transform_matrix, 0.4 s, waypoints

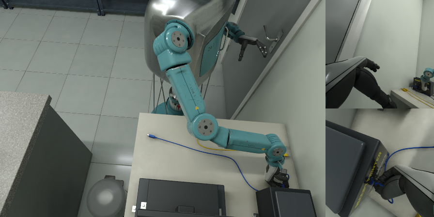R 668 -299 53, 94 5 -34, -31 -32 -90, 2, tips 20 52 118, 22 71 127, 2 67 122. L 278 193 133, 52 -80 -30, -80 -32 -51, 96, tips 15 12 123, 21 -106 124, 4 -106 125. Base. Camera 312 -715 936, -26 42 -87, 83 56 3
right matrix: 0.155 -0.311 0.938 0.668 -0.947 -0.317 0.052 -0.299 0.282 -0.896 -0.344 0.053; gripper: 0.002; thumb: 0.020 0.052 0.118; index: 0.022 0.071 0.127; middle: 0.002 0.067 0.122
left matrix: -0.316 -0.797 0.515 0.278 -0.504 -0.320 -0.803 0.193 0.804 -0.513 -0.300 0.133; gripper: 0.096; thumb: 0.015 0.012 0.123; index: 0.021 -0.106 0.124; middle: 0.004 -0.106 0.125
base: 0.000 0.000 0.000

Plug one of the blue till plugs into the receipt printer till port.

right matrix: 0.131 -0.318 0.939 0.672 -0.949 -0.315 0.026 -0.302 0.288 -0.894 -0.343 0.053; gripper: 0.000; thumb: 0.021 0.065 0.111; index: 0.021 0.058 0.124; middle: 0.003 0.055 0.117
left matrix: -0.315 -0.797 0.515 0.279 -0.504 -0.319 -0.803 0.192 0.804 -0.512 -0.301 0.132
